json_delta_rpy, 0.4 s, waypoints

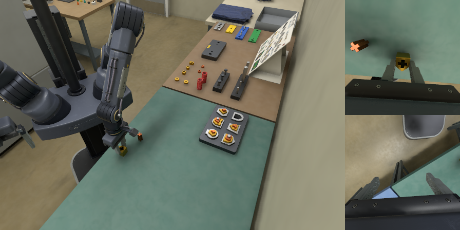R 352 -274 239, 0 0 -100, 0 100 0, 110. L 378 49 40, -1 0 -100, 51 -86 0, 32. Base. Camera 950 -57 807, -58 38 -72, 55 83 -1

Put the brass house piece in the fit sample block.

{"right": {"position": {"x": -0.2, "y": 0.0, "z": 0.2}, "rotation": {"roll": 0.0, "pitch": -0.1, "yaw": 0.0}}, "left": {"position": {"x": 15.0, "y": 55.4, "z": 68.7}, "rotation": {"roll": -0.1, "pitch": -0.3, "yaw": 17.9}, "grip": 0.00}, "base": {"forward": 0.3, "left": -0.4, "turn_left": 0.0}}
